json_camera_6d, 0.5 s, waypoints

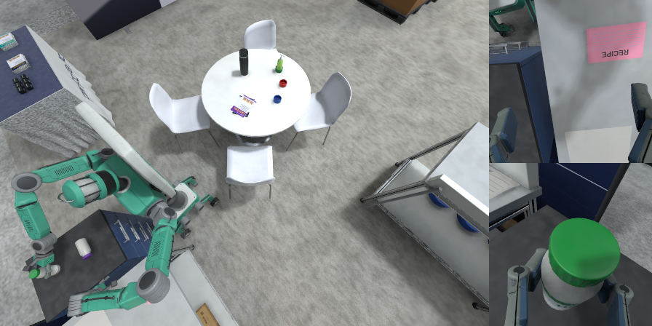R -1144 629 1051, -29 93 24, -93 -33 15, 52. L -686 664 981, 3 35 94, 75 61 -25, 116. Base. Camera 2160, -3 -35 -94
{"right": {"position": [-1.144, 0.629, 1.051], "rotation": [-0.220, 0.179, -0.959, -0.932, -0.329, 0.152], "gripper": 0.052}, "left": {"position": [-0.686, 0.664, 0.981], "rotation": [0.658, -0.711, 0.247, 0.753, 0.609, -0.250], "gripper": 0.116}, "base": [0.000, 0.000, 0.000]}

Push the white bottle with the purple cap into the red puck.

{"right": {"position": [-1.183, 0.438, 1.100], "rotation": [-0.289, 0.152, -0.945, -0.875, -0.443, 0.196], "gripper": 0.043}, "left": {"position": [-0.686, 0.664, 0.981], "rotation": [0.658, -0.711, 0.247, 0.753, 0.609, -0.251], "gripper": 0.116}, "base": [0.000, 0.000, 0.000]}
